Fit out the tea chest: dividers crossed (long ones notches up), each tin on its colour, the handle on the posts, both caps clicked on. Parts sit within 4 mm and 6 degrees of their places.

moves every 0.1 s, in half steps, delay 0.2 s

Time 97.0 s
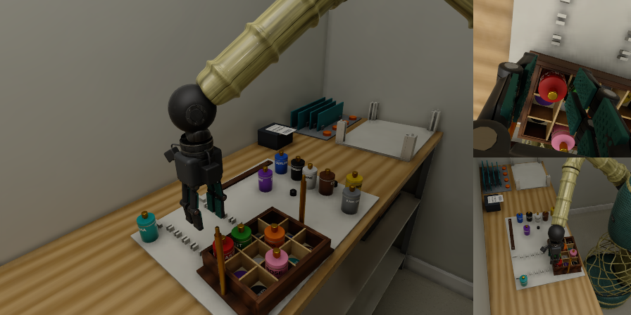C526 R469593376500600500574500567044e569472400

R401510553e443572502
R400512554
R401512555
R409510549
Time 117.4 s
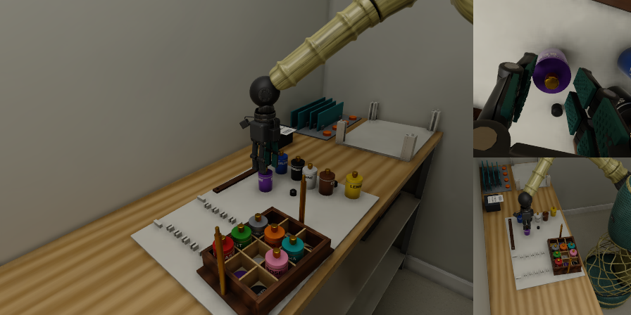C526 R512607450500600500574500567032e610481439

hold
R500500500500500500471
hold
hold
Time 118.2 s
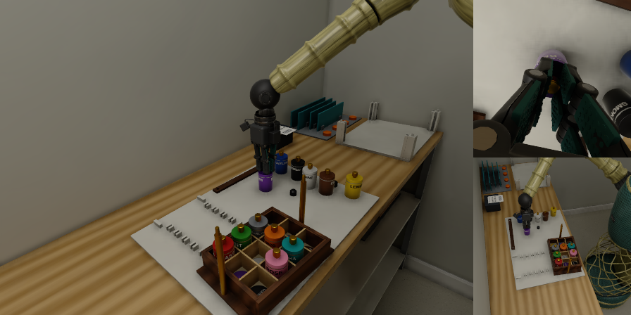C526 R512607450500600500574500567011e610481439

R496430475
R489426450e510460474
R482444425e498464468
R479464409e483466462
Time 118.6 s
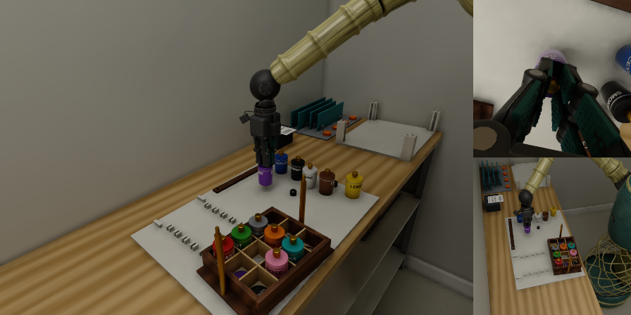C526 R511596447500600500574500567011e613474435

R478472398e474466457
R477474393e472466456
R477476393e470468455
R478476395e471470454
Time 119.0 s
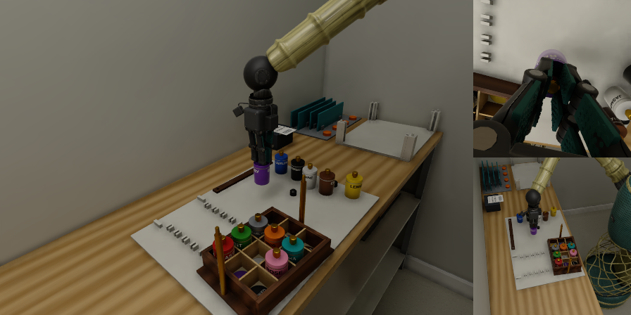C526 R507588427500600501574499567011e608466426

R475476395e471472454
R477476393e470476452
R477474393
R476474396
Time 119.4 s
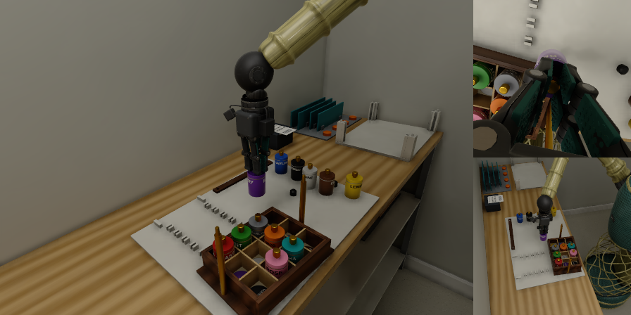C526 R502583405500600501574499567011e601460415

R478476395
R476476396e470482452
R478478398
R479488407
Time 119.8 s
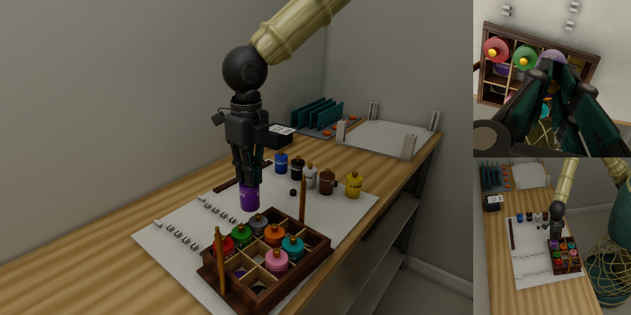C526 R497578382500600501574499567011e594454403

R482506410
R484534426e457510465
R488562453
R494572479
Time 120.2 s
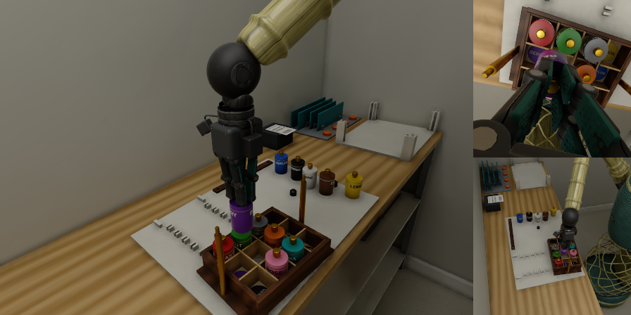C526 R493576364500600501574499567011e589452394

R498556494
R500532497498500501500
R502512499
hold
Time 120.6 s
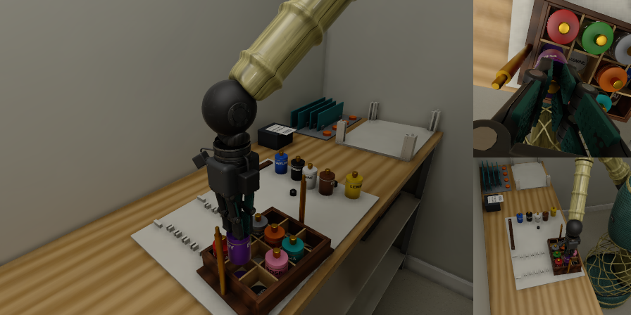C526 R491590358500600500574500567011e579457390

hold
hold
R498500501502500499500
R497502502503500498500
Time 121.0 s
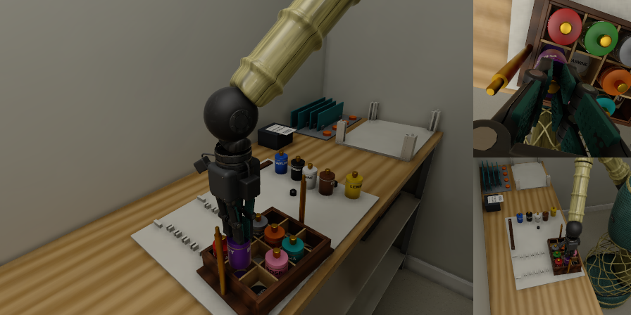C526 R491591358500600500574500567011e579457390

R498502501503500498500
hold
hold
hold
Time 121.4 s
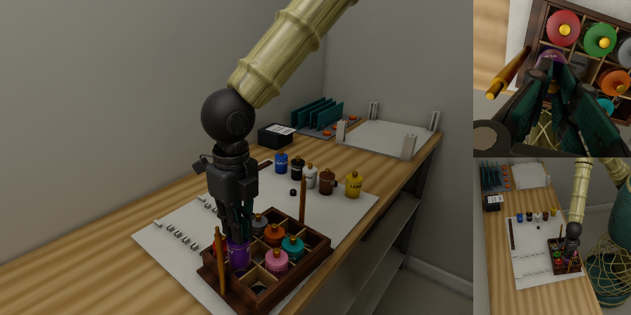C526 R491592358501600502574498567011e578458389

hold
R500500500498500501500
R501500502497500502500
hold
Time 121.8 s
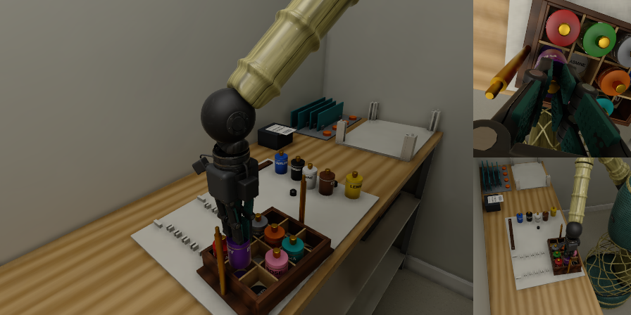C526 R491592358501600501574499567011e578458389

hold
hold
R500506497
R502514499
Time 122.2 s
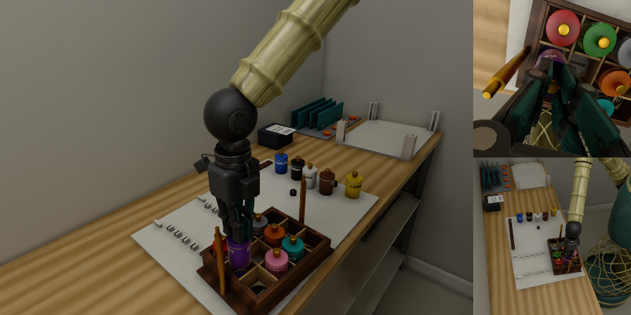C526 R491592358500600500574500567011e578458390

R500526500e487512506
R499536498
R499544498
R500544500
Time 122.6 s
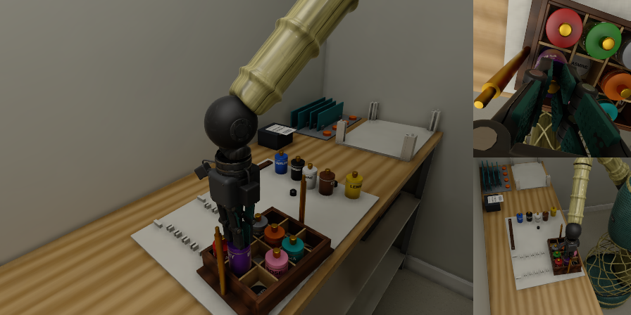C526 R491597358500600500574500567011e576460391

R502534499
R502522499
R500510500
R500502500
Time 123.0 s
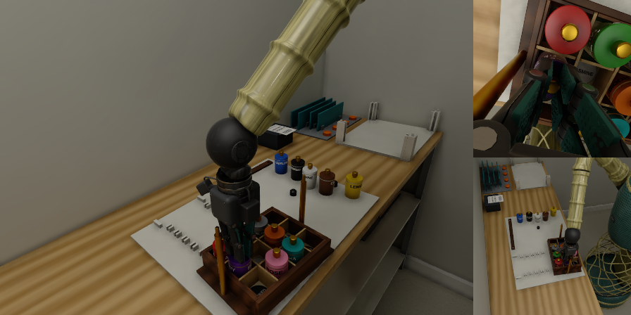C526 R491605358500600500574500567011e571463389

hold
hold
R500502500500500500517
hold
hold
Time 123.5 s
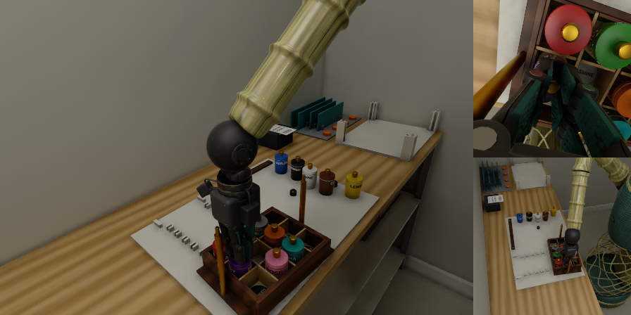C526 R491605358500600500574500567011e571463389

hold
R500490500
R500476500e515492509
R504454505e528484513
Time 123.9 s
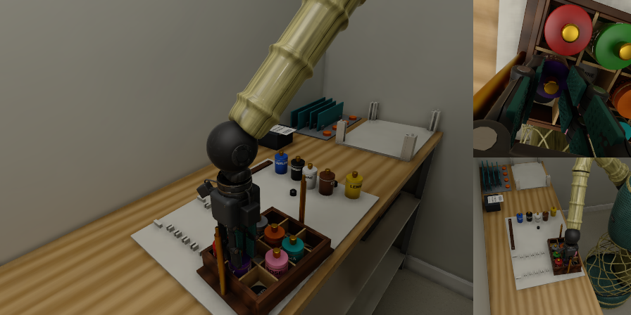C526 R491605358500600500574500567028e571463389

R508432514e545472515
R518430532e555470525
R529448556e561478538
R537474575500500500516e559488548
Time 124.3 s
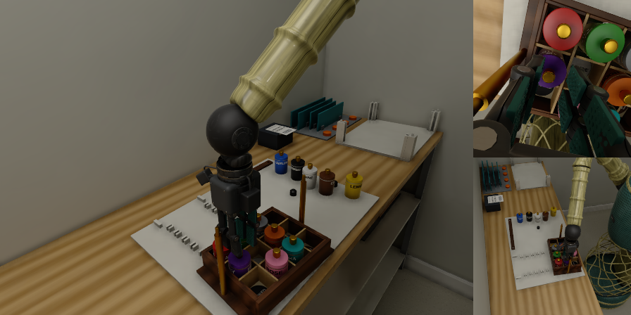C526 R492594360500600500574500567028e580458393

R543494586e555496553
R546504591e553500555
R548508592e554504552
R549508591e554504549
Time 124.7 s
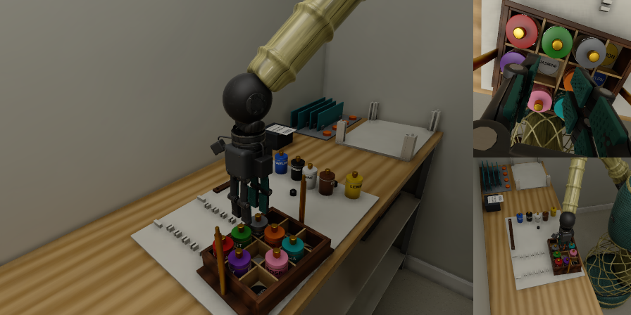C526 R499589374499600500574500567044e590456401

R554508590e559504548
R558508589e562504546
R561508587e563506544
R564508584e565506540
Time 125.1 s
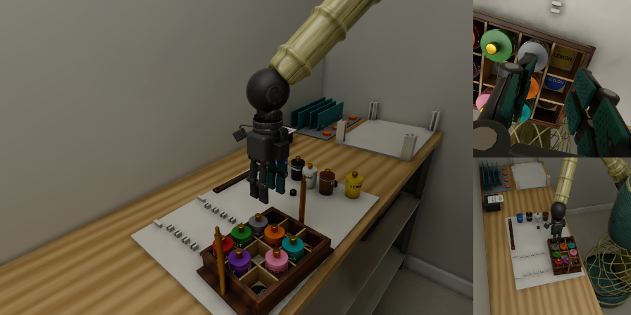C526 R512591396499600500574501567044e605457415

R566508580e567504536
R571508577e570506534
R573508572e573506531
R577508572e576506529
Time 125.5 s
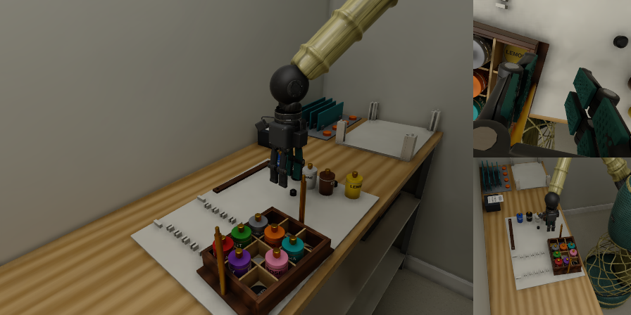C526 R524593412500600500574501567044e617459422

R580506569e578506525
R581506566e580508523
R582508565e580512521
R573508560e572512517
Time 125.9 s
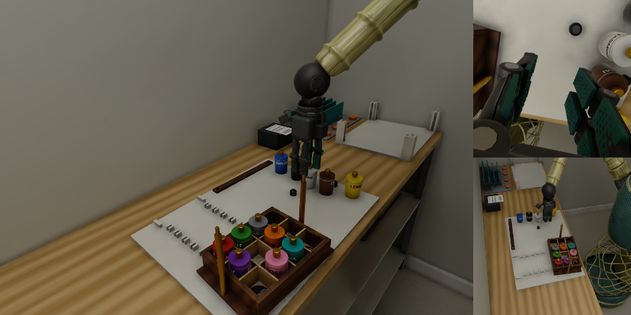C526 R543595429499600500574501567044e638461430

R559506548e557510514
R539510533e533508510
R521518517e508508507
R508518507e495506504
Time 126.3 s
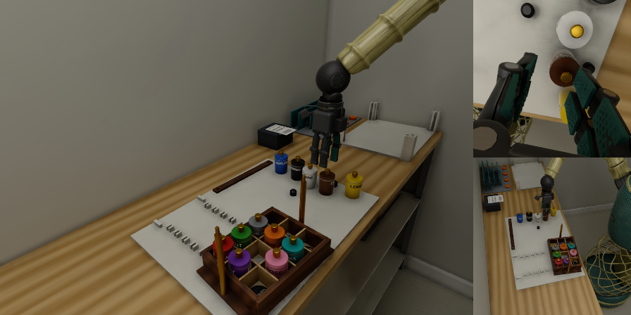C526 R557596441499600499574501567044e652464434

R501510502e494502502
Re497500500
hold
hold
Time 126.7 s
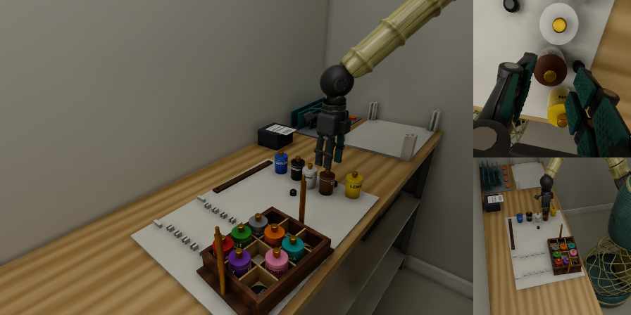C526 R559599442500600500574500567044e651464434

R500512497
R499528496
R499536496
R499534498500502500485e480512511
